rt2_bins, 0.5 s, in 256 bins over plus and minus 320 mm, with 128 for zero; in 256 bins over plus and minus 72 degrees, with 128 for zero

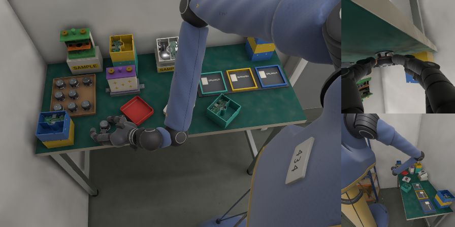R 704 -285 34, 88 -16 -44, 27 94 19, 52, tips 0 -63 177, 15 -4 167, -15 26 178. Base. Camera 286 126 980, 15 -50 -85, -96 -27 -1

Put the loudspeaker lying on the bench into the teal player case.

0 128 128 128 127 128 128 209 128 134 128 128 127 128 128 128 128 128 128 128
